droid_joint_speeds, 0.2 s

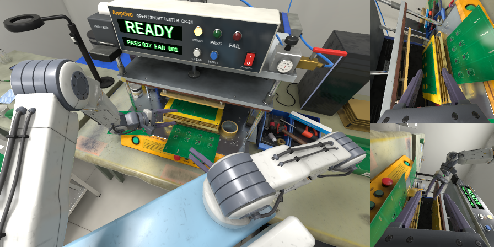R joints 97 94 141 68 70 -144, 491 -200 124, 92 37 9, -11 4 99, 60. L joints -24 57 104 108 59 -51, 685 -208 149, 6 -92 -39, -35 35 -87, 50. Torso joints 795. Camera 228 -35 691, 57 -29 -77, -45 -89 0

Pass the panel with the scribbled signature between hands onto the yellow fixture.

[0.00, 0.00, 0.00, 0.00, 0.00, 0.00, 0.25, 0.00, 0.00, -0.01, -0.01, 0.00, 0.01, 0.37, 0.000]
